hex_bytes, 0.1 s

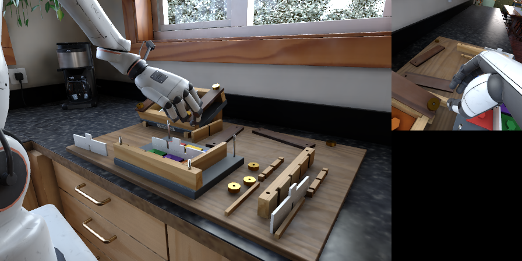R -30 228 778, 31 88 35, 79 -4 -61, 22, tips 21 45 177, 34 88 178, 9 88 177, -14 57 94, -30 55 85. Base. Camera 334, -1 33 94, 100 3 0

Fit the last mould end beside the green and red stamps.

7E78018317E580B80DD6A800800800800800800800800800800800800800800800800800800
